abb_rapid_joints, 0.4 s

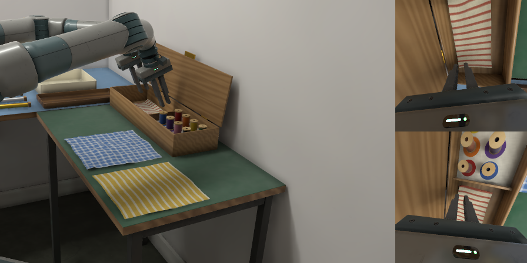R joints 104 -11 -117 56 -83 64 -22, 768 142 844, 37 0 -93, -93 1 -37, 16. L joints 86 46 -83 87 73 -77 -49, 768 335 844, 37 -1 -93, -93 1 -37, 19. Torso joints 568. Base. Camera -29 -1290 1382, 52 77 -37, 84 -53 8
T_ROB_R: MoveAbsJ [103.5,-11.0,-117.3,56.3,-82.7,64.1,-21.7], vmax, fine, tool0;
T_ROB_R: g_MoveTo 15.9;
T_ROB_L: MoveAbsJ [86.4,46.3,-83.4,86.8,73.1,-76.7,-49.2], vmax, fine, tool0;
T_ROB_L: g_MoveTo 18.9;
Set_torso [568.0];
Set_base [0.0,0.0,0.0];

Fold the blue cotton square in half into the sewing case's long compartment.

T_ROB_R: MoveAbsJ [107.4,-9.1,-115.6,62.2,-80.9,66.6,-19.4], vmax, fine, tool0;
T_ROB_R: g_MoveTo 22.9;
T_ROB_L: MoveAbsJ [89.0,47.9,-82.4,91.0,75.3,-81.4,-47.3], vmax, fine, tool0;
T_ROB_L: g_MoveTo 22.9;
